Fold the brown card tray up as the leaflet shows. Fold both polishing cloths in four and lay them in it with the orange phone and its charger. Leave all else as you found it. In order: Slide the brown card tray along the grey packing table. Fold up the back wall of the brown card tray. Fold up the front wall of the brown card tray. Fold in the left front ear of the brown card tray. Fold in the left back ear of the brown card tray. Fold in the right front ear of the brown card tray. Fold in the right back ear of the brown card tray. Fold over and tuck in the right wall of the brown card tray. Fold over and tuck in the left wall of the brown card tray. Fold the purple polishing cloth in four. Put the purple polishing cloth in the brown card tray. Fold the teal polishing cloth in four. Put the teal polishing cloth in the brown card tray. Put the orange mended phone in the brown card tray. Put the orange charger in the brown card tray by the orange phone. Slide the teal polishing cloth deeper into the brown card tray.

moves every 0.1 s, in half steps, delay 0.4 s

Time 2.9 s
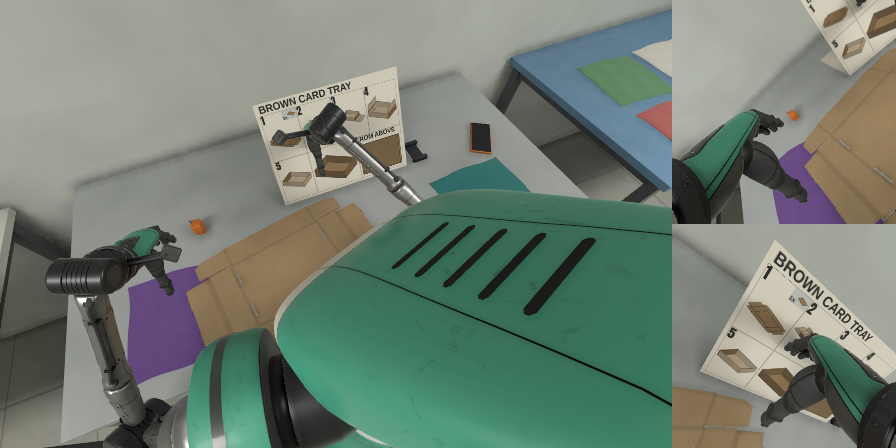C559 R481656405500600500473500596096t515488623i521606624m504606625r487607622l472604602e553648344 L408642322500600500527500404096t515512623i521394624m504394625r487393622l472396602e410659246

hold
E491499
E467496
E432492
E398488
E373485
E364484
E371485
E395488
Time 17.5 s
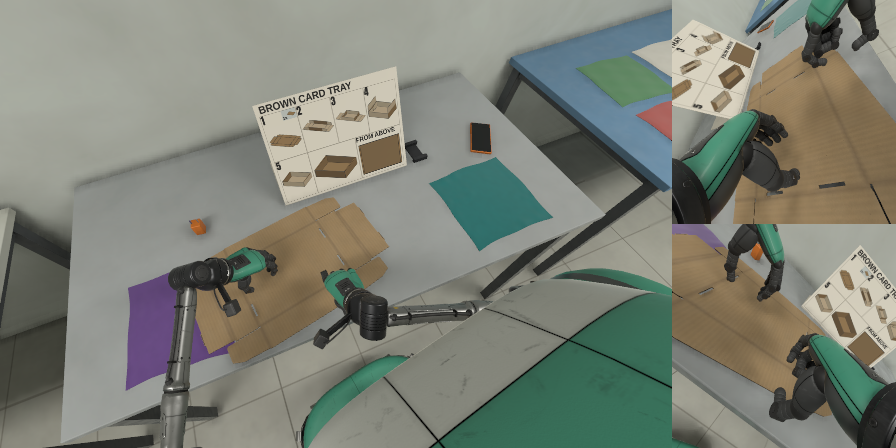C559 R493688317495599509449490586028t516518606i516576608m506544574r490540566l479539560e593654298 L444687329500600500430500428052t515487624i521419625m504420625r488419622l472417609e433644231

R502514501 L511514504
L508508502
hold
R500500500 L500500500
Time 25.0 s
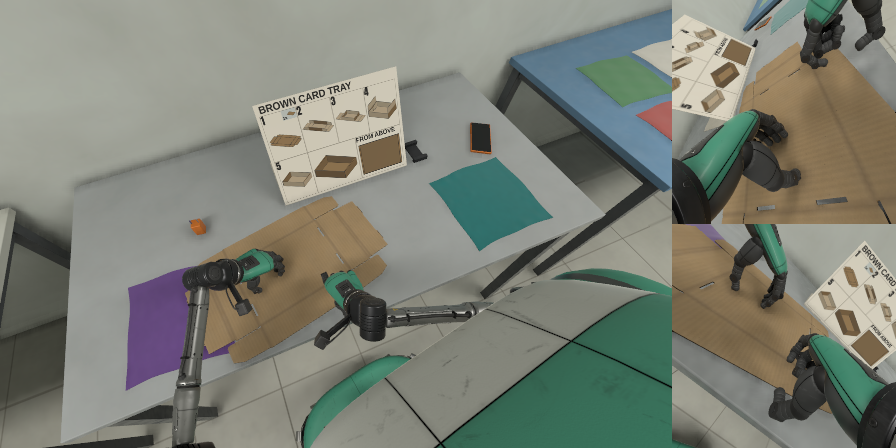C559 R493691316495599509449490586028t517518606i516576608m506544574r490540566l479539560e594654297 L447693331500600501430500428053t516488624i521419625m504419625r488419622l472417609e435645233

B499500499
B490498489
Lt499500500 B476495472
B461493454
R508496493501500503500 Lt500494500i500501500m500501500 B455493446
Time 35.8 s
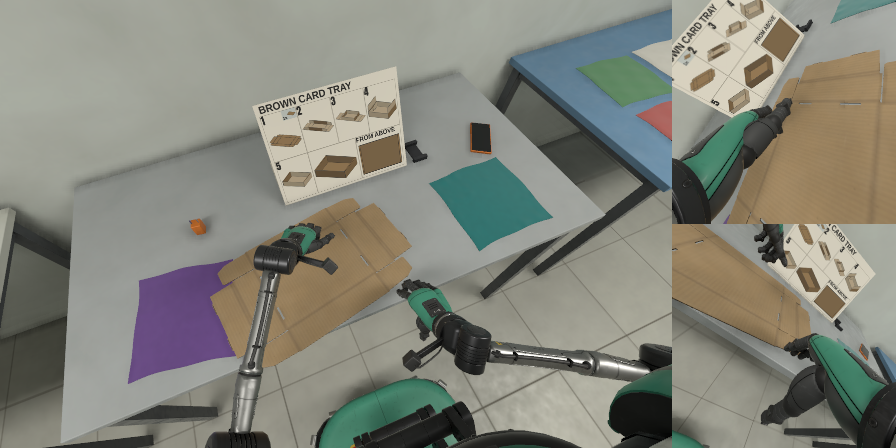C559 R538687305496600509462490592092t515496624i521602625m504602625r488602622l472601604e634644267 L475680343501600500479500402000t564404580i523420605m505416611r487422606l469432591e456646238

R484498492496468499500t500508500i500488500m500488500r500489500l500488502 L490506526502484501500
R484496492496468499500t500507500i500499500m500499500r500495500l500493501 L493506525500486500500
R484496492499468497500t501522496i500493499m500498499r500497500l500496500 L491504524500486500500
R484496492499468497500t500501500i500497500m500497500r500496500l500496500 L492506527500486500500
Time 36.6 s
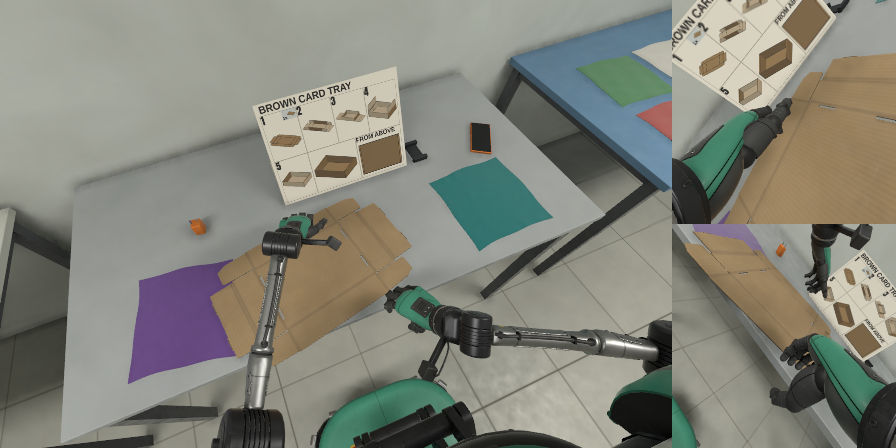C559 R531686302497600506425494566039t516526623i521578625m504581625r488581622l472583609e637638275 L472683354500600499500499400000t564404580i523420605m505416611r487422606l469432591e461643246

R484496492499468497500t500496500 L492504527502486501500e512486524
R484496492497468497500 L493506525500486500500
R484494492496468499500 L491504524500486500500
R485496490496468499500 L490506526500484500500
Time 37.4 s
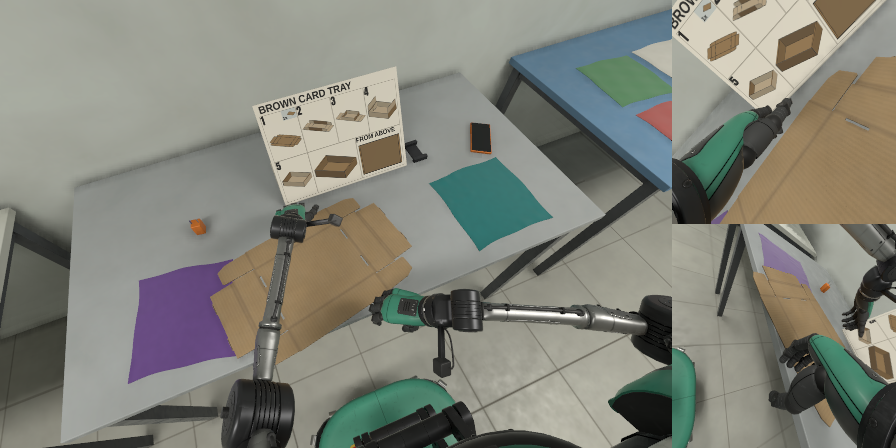C559 R525685298499600501404499527047t515516624i521578625m504578626r488578622l472580609e633634285 L468686365500600499521499402000t564404580i523420605m505416611r487422606l469432591e465637256

L497528509
R500498500 L496532505
L497530503502500501500
L499518504
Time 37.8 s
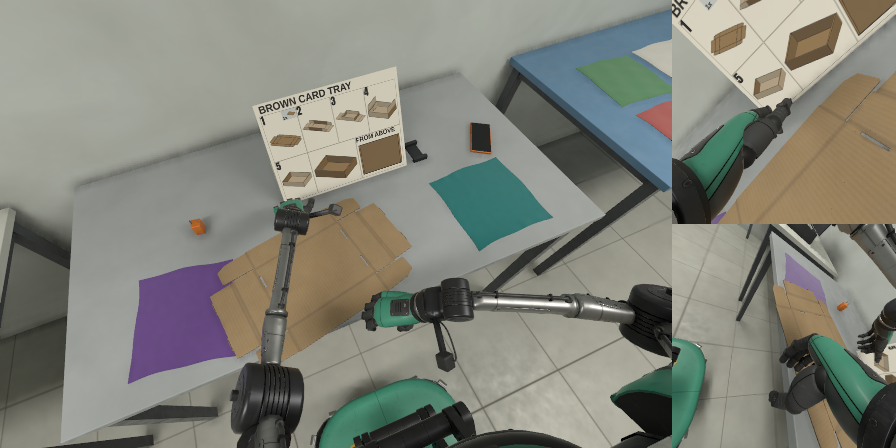C559 R522685297500600500400500509047t515516624i521578625m504578626r488578622l472580609e630633288 L467688369500600499529499404000t564404580i523420605m505416611r487422606l469432591e469633261

L499506502
hold
hold
hold
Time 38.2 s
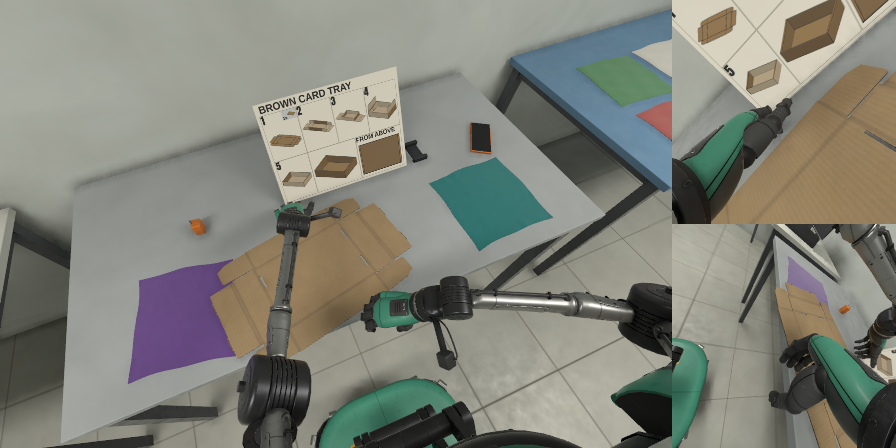C559 R522684297500600500400500509047t515516624i521578625m504578626r488578622l472580609e630633288 L466694370500600500529500404000t564404580i523420605m505416611r487422606l469432591e471631263

hold
hold
R503500499
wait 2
L500500500
L500504500
L500510500
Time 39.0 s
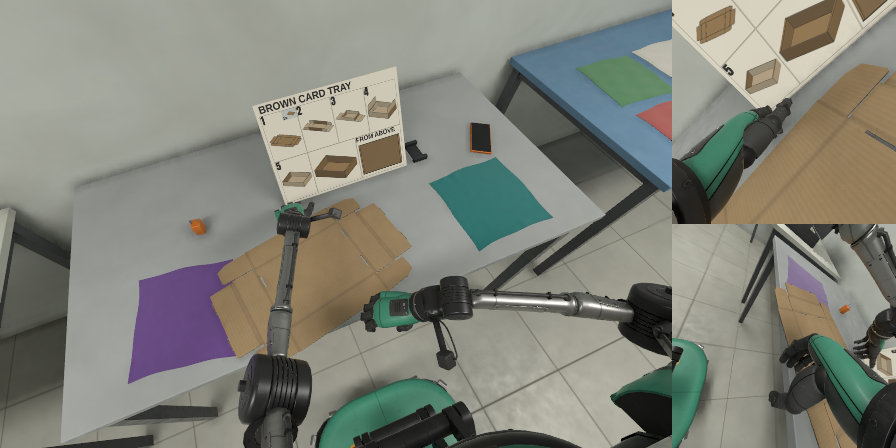C559 R522684297500600500400500509047t515516624i521578625m504578626r488578622l472580609e630633288 L466694370500600500529500404000t564404580i523420605m505416611r487422606l469432591e471631263

L500514500
L500514500
L500514500
L500512500
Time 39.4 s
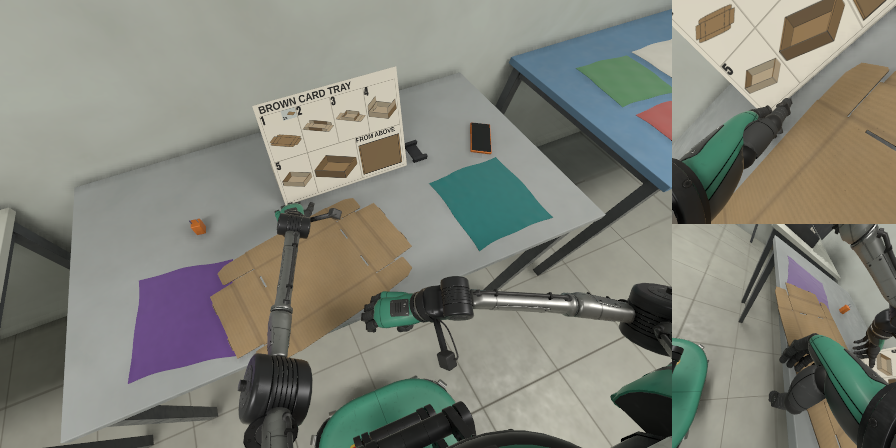C559 R522684297500600500400500509047t515516624i521578625m504578626r488578622l472580609e630633288 L466695370500600500529500404000t564404580i523420605m505416611r487422606l469432591e472631263

L501508498
L501504498
hold
hold
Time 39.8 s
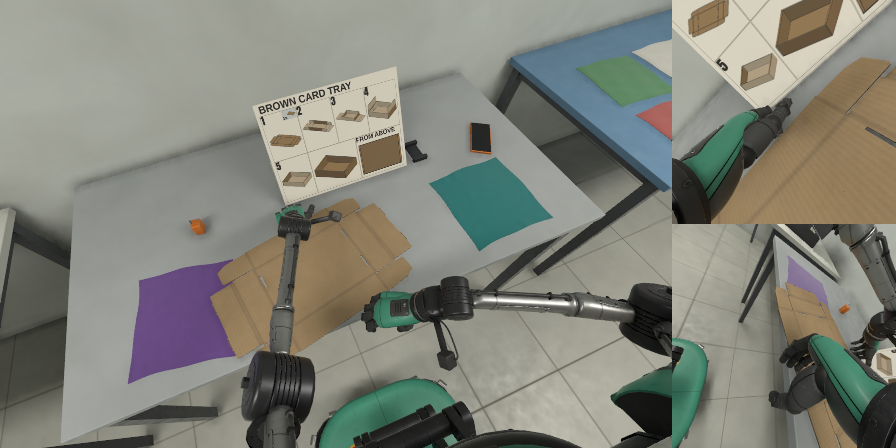C559 R522684297500600500400500509047t515516624i521578625m504578626r488578622l472580609e630633288 L466697371500600500529500404000t564404580i523420605m505416611r487422606l469432591e473630264

L502502494
L506502489
L507502486
L508502484
L511502483
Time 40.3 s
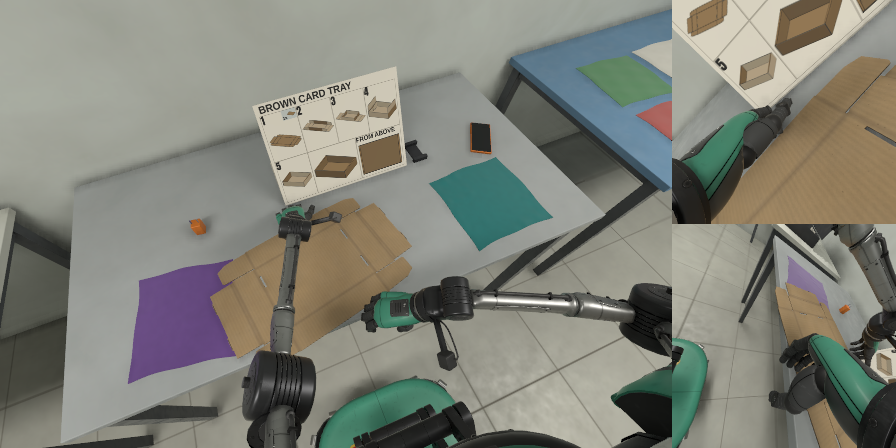C559 R522684297500600500400500509047t515516624i521578625m504578626r488578622l472580609e630633288 L466698370499600500529500404000t564404580i523420605m505416611r487422606l469432591e473631264

L515502482498502499500m500501501
L517502483
L517504483498502499500
L517504483500502500500
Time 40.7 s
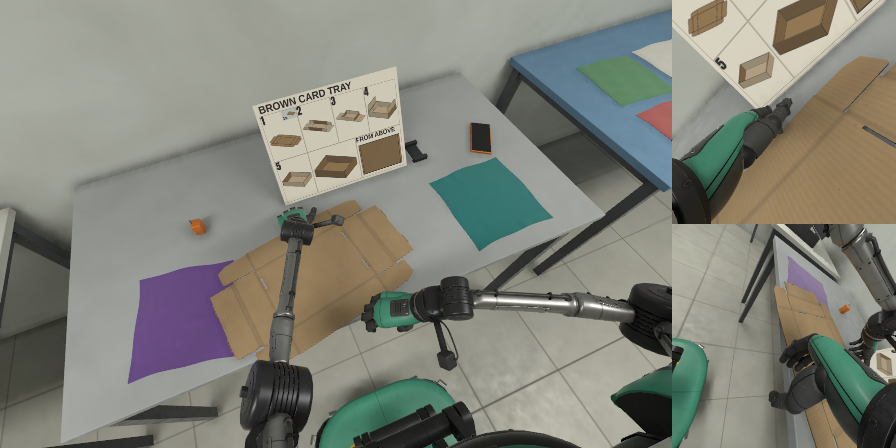C559 R522684297500600500400500509047t515516624i521578625m504578626r488578622l472580609e630633288 L468698368499600500529501404000t564404580i523420605m505415611r487422606l469432591e471635260

L517504483498504499500
L517502483
L517504483498502499500
L518504481500502500500
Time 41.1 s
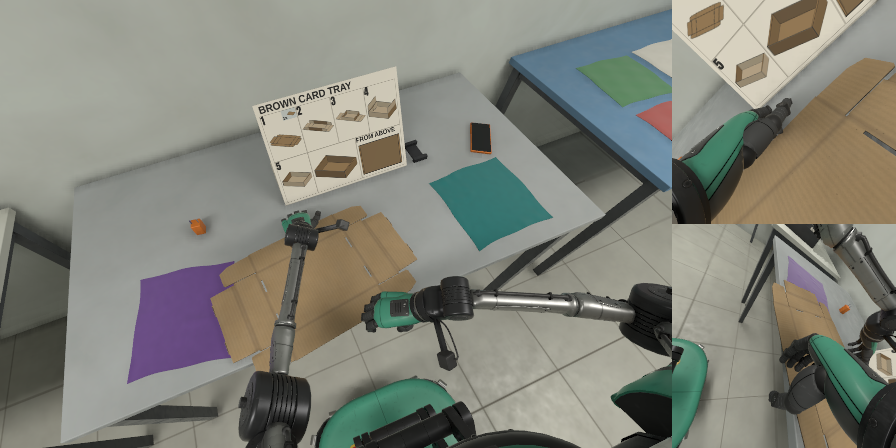C559 R522684297500600500400500509047t515516624i521578625m504578626r488578622l472580609e630633288 L471698364499600501528501404000t564404580i523420605m505416611r487422606l469432591e470639257

L518504481
L517502483498504499500
L517502483
L517502483
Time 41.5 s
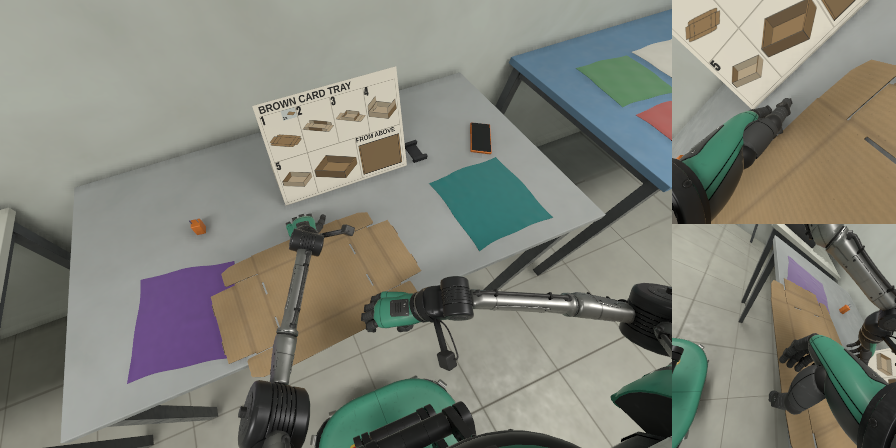C559 R522684297500600500400500509047t515516624i521578625m504578626r488578622l472580609e630633288 L475698361499600501526501403000t564404580i523420605m505416611r487422606l469432591e470642253

L519504484498502499500
L519504484
L516502485498504499500
L510502489
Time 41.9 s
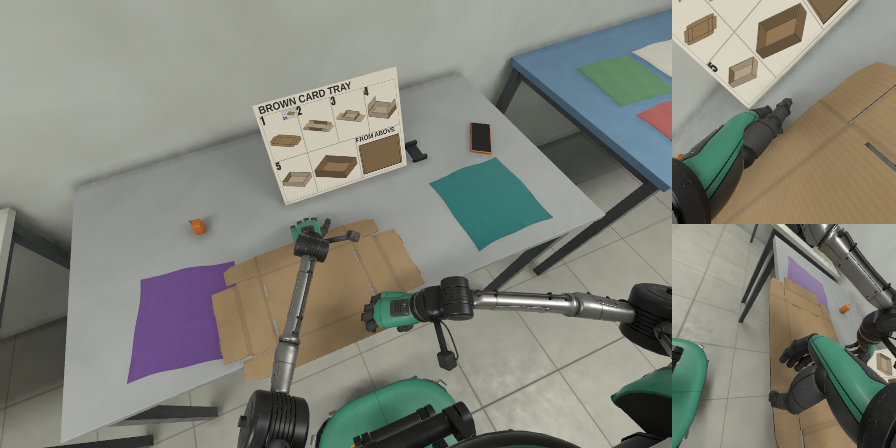C559 R522684297500600500400500509047t515516624i521578625m504578626r488578622l472580609e630633288 L478698358499600500524500403000t564404580i523420605m505416611r487422606l469432591e470644250

hold
hold
hold
R494502500500498500500 L498504495
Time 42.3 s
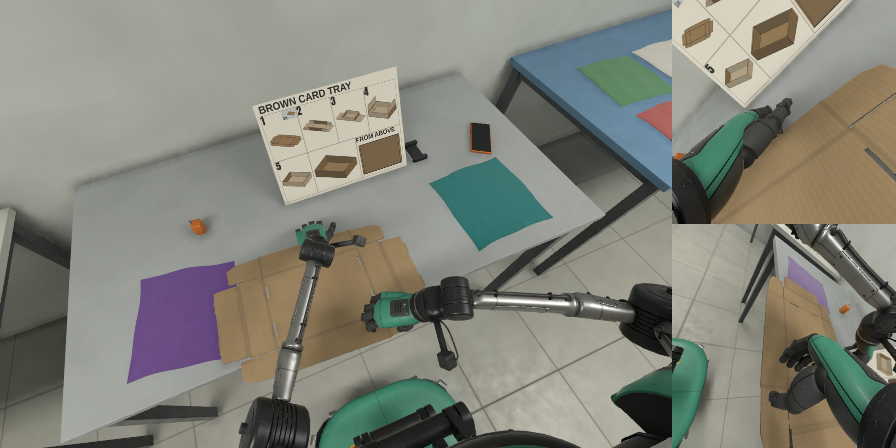C559 R522684297500600500400500509047t515516624i521578625m504578626r488578622l472580609e630633288 L481697355499600500522500402000t564404580i523420605m505416611r487422606l469432591e470646248

R487504500500496500500 L497504490
R482504497500492500500 L497504486
R479504499501492498500 L495504483500502500500
R475506497500490500500 L496504482
R474506497500490500500 L496502482498502499500
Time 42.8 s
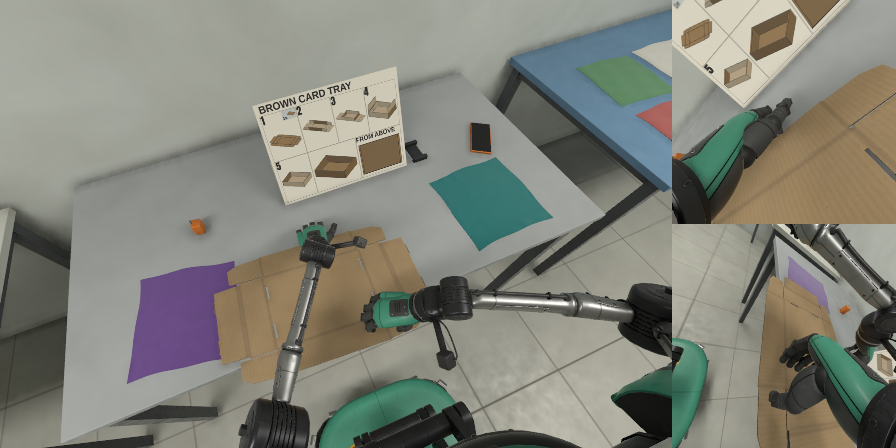C559 R521685297500600500400500507047t515516624i521578625m504578626r488578622l472580609e629634289 L481698355500600500522500402000t564404580i523420605m505416611r487422606l469432591e469646247

R475506497500490500500 L494502481m500501500e481500487
R475506499500490500500 L496504482498502499500e477498487
R475508499500490500500 L495504483
R477506498500492500500 L497502484498502499500
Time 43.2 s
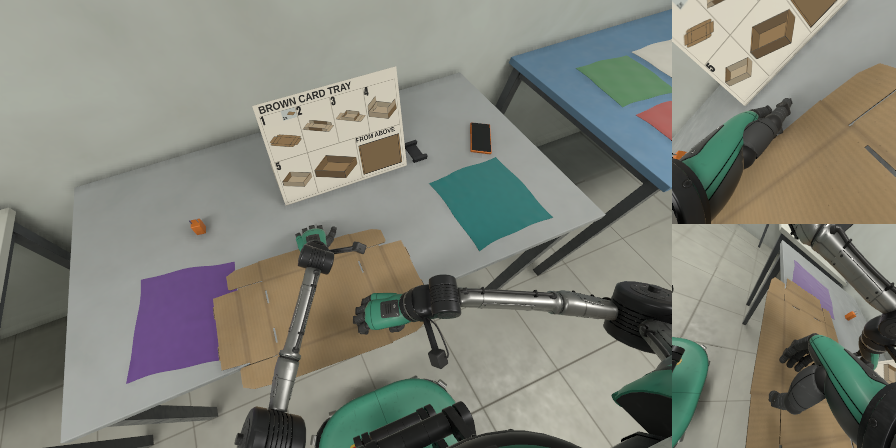C559 R516686296500600500400500501047t515516624i521578625m504578626r488578622l472580609e624636290 L480698351499600501521501402000t564404580i523420605m505416611r487422606l469432591e467648244

R482504497500494500500 L497502486
R485504499500494500500 L498502489
L498502493
R496500500
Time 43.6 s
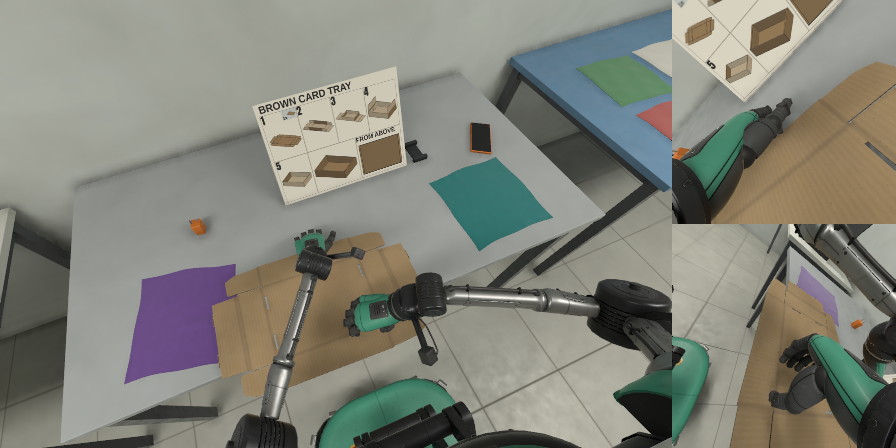C559 R511688296500600500400500493047t515516624i521578625m504578626r488578622l472580609e619637292 L480698348499600500519500402000t564404580i523420605m505416611r487422606l469432591e464648241

L499502497m500501501
hold
R500500500 L498502499500500500500
R499504497500496500500 L497502501m499501501
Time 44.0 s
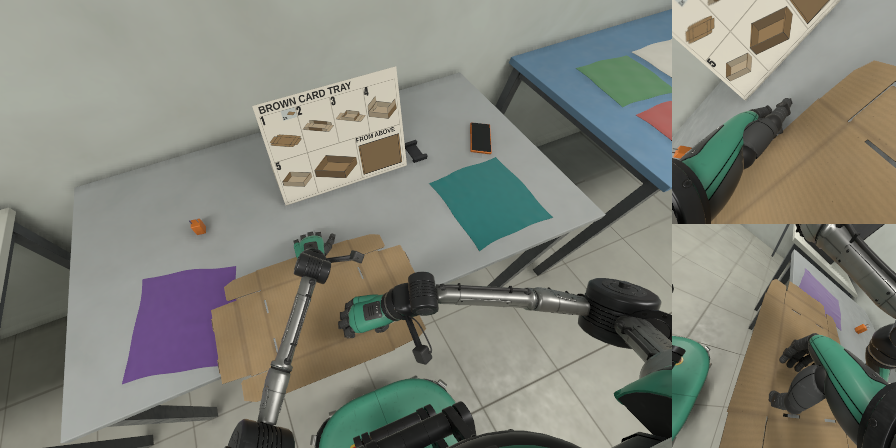C559 R509688296500600500400500491047t515516624i521578625m504578626r488578622l472580609e616638293 L480698347500600500519500402000t564404580i523420605m505416611r487422606l469432591e463648240

R496510494500494500500 L498502506
R494512493500492500500 L497502508
R494512493500492500500 L497502508m500499501
R494512493500492500500e493498506 L497500509m500497501
R493512491499492502500 L497500509
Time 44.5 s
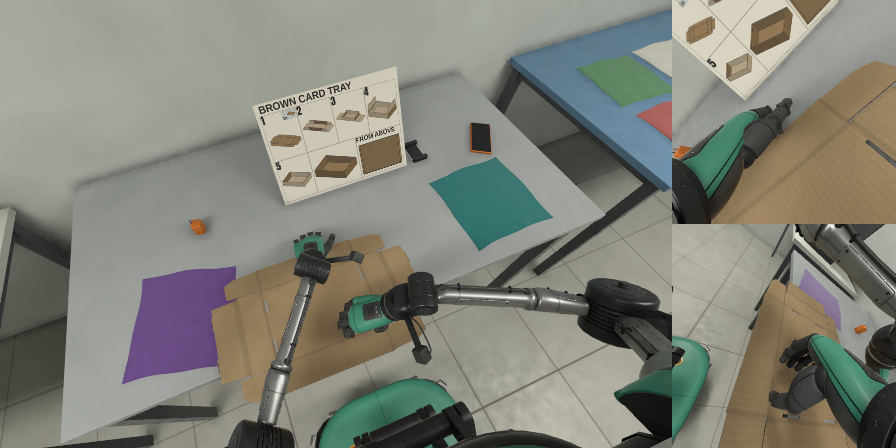C559 R509689295500600500401500489047t515516624i521578625m504578626r488578622l472580609e616638293 L479698347499600500519500402000t564404580i523420605m505418611r487422606l469432591e463648240

R495510496 Lm500497501
R499508497500498500500 Lm500497501
R500506500
R500506500
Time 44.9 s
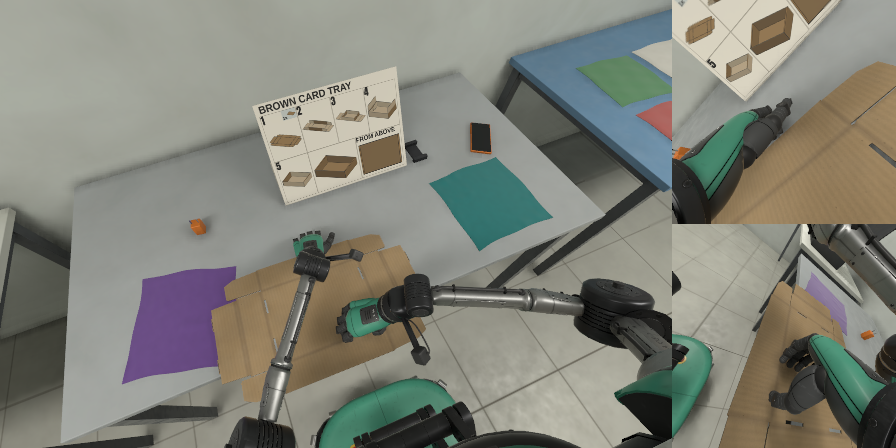C559 R507691294500600500401500484047t515516624i521578625m504578626r488578622l472580609e614638293 L479698348499600500519500402000t564404580i523420605m504418611r487422606l469432591e464648242

R500506500 Lm501498501
R500506500
hold
hold
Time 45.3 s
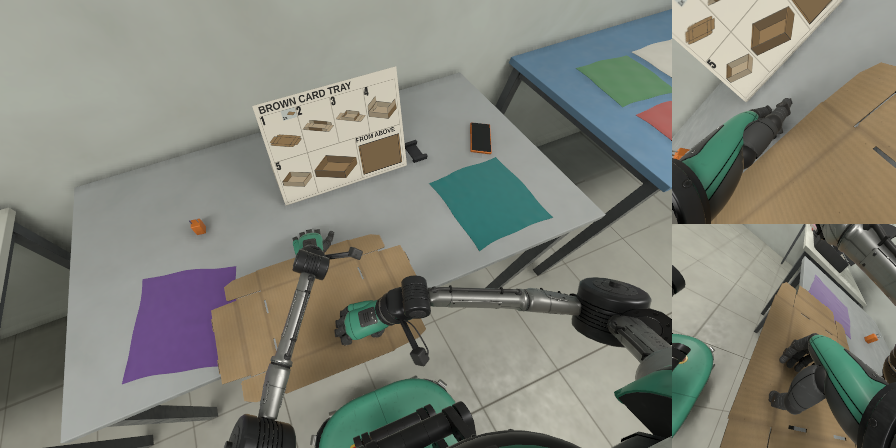C559 R507693294500600500402500482047t515516624i521578625m504578626r488578622l472580609e614638293 L479697349499600500519500402000t564404580i523420605m504416611r487422606l469432591e464648242

hold
R502502501 L484500496500500494500
L467500492502498488500
L447498487502496484500
